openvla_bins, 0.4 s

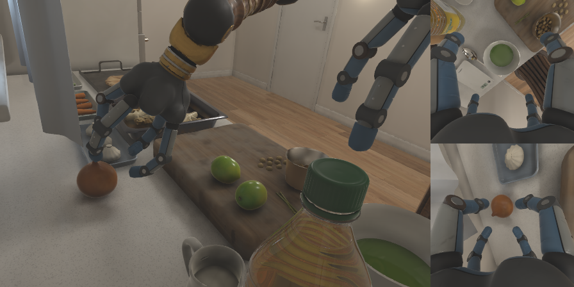R -180 12 576, -60 75 27, 72 66 -23, 84, tips 0 -52 179, 52 0 179, 0 52 179, -52 0 179. L 237 -29 356, -6 89 45, -53 -41 74, 195, tips 0 110 179, 110 0 179, 0 -110 179, -110 0 179. Camera 371, 7 -89 -45

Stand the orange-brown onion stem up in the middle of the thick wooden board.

123 135 130 128 128 128 110 128 128 128 128 128 128 128 128 128 128 128 128 128 128 128 128 128 128 255 128 128 128 128 128 128 128 128 128 128 128 128
